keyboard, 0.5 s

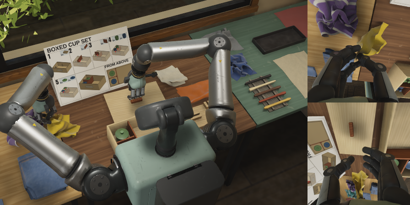R -23 1378 1158, -15 98 12, 41 18 -90, 20, tips 0 -20 145, 23 18 147, 0 18 147, -23 18 146. L -391 1403 1012, -2 100 -1, 87 2 49, 0, tips 0 4 145, 23 -4 146, 0 -13 147, -23 3 145. Base. Camera 1554, 4 78 62, 100 -5 0

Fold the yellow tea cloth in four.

R> x1 L> a1 r1 s1 e1
